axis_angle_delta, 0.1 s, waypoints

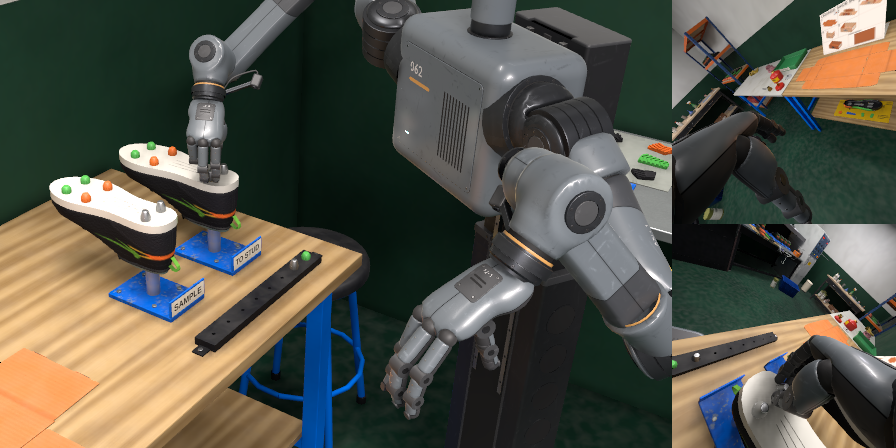R 345 -411 197, 0 -1 -100, 50 86 -1, 11, tips 17 32 124, 24 57 124, 6 61 125, -14 43 57. L 411 473 383, 0 0 -100, -100 0 0, 96, tips 17 13 122, 29 -106 123, 6 -107 125, -18 -107 121. Base. Camera 879 1078 978, -42 -77 -49, -89 45 5

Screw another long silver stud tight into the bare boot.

right position: 0.1 -0.2 0.5; rotation: 0.00 -0.01 1.00 34.2; gripper: 1.6; thumb: 0.0 -0.3 0.0; index: 0.0 0.3 0.0; middle: 0.0 0.2 -0.1; ring: 0.0 0.0 0.0
left position: 0.2 0.0 0.0; rotation: 0.53 0.85 0.01 0.1
base: 0.0 0.0 0.0
